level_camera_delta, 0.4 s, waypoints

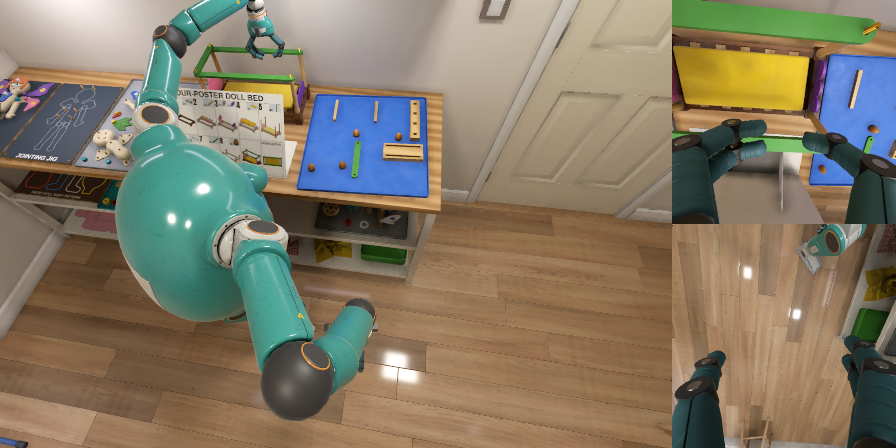R 8 959 204, 0 100 1, -3 -1 100, 126, tips 0 -75 146, 12 74 147, -12 74 147. L -289 759 1165, 2 100 0, 99 -2 -12, 34, tips 0 26 129, 12 -25 130, -12 -25 130. Base. Camera 1024, -5 86 51, 100 5 0

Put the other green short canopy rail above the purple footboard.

R500500500i500500500m500500500 L624508427499499501501t500500500i500500500m500500500 B500500500
